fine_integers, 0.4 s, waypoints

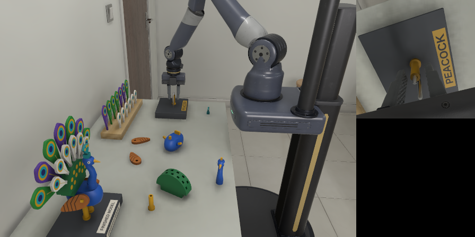R 433 -237 834, 0 0 -100, -100 0 0, 32. Base. Camera 297 1065 1392, 8 -88 -46, -100 -9 0
43338,-23654,83429,22187,-22216,68,3156,0,0,0

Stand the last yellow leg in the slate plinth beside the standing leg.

43332,-22099,87279,22198,-22220,63,3156,18,13,-3
